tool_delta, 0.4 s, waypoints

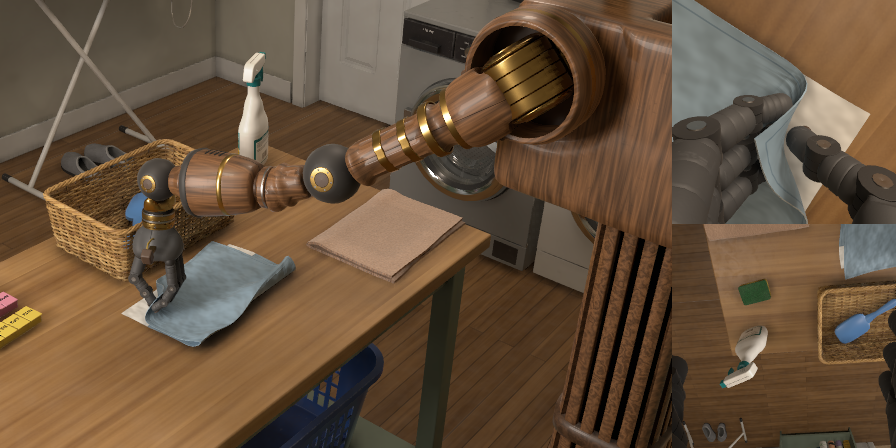R -42 562 1933, 0 100 0, -61 0 -79, 126, tips 0 -75 145, 23 74 147, 0 74 147, -23 74 147. L -285 1095 1550, -2 98 -20, -99 1 15, 1, tips 0 11 144, 23 -4 146, 0 -8 147, -23 -6 146. Camera 1129, 2 51 86, 100 -5 0

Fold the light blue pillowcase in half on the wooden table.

R500500500 L500504499498499500511t500505501i500490500m500493500r500491501
